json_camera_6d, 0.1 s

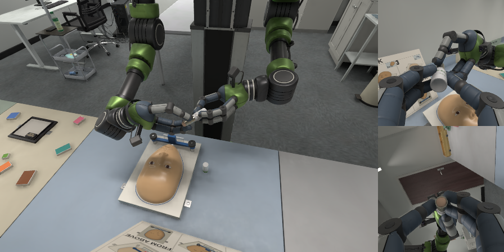R -6 -13 466, 99 12 -7, 0 54 84, 9, tips 0 -14 145, 12 12 147, -12 12 146. L 32 -32 481, -82 48 -31, -55 -47 69, 10, tips 0 14 145, 12 -14 146, -12 -12 146. Base. Camera 1425, -5 -69 -72
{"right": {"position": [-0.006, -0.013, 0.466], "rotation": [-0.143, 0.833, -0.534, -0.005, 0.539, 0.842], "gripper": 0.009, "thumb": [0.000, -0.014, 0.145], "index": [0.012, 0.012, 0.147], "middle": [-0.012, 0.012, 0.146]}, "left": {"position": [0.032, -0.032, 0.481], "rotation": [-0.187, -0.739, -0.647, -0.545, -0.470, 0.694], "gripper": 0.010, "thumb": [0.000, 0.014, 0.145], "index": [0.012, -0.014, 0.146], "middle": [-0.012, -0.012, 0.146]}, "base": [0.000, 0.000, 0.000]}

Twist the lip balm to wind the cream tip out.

{"right": {"position": [-0.006, -0.013, 0.466], "rotation": [-0.144, 0.833, -0.534, -0.005, 0.539, 0.842], "gripper": 0.000, "thumb": [0.000, -0.006, 0.142], "index": [0.012, 0.007, 0.144], "middle": [-0.012, 0.006, 0.144]}, "left": {"position": [0.032, -0.033, 0.480], "rotation": [0.089, -0.414, -0.906, -0.567, -0.769, 0.296], "gripper": 0.000, "thumb": [0.000, -0.003, 0.138], "index": [0.012, 0.002, 0.139], "middle": [-0.012, 0.001, 0.140]}, "base": [0.000, 0.000, 0.000]}
